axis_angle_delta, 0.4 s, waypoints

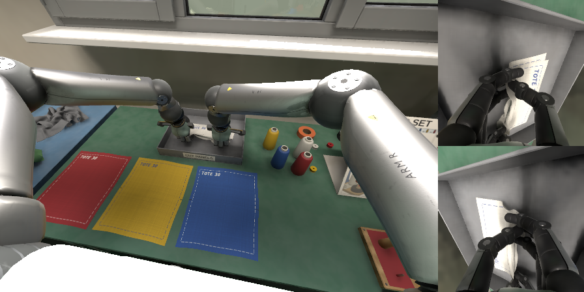R 651 81 834, 42 -1 -91, -91 0 -42, 0, tips 0 12 137, 23 -1 142, 0 24 147, -23 8 143. L 651 252 834, 42 0 -91, 91 1 42, 0, tips 0 4 140, 23 11 141, 0 -14 147, -23 -6 144. Base. Camera 133 15 1373, 65 11 -75, 16 -99 0

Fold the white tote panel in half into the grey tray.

right position: 0.1 0.1 0.0; rotation: 0.94 0.34 0.01 0.2; thumb: 0.0 -1.0 0.2; index: 0.0 1.1 0.3; middle: 0.0 -0.5 -0.2; ring: 0.0 0.8 0.2
left position: 0.0 -0.1 -0.1; thumb: 0.0 0.2 -0.1; index: 0.0 -1.3 0.4; middle: 0.0 0.4 -0.2; ring: 0.0 -0.6 0.1
base: 0.0 0.0 0.0
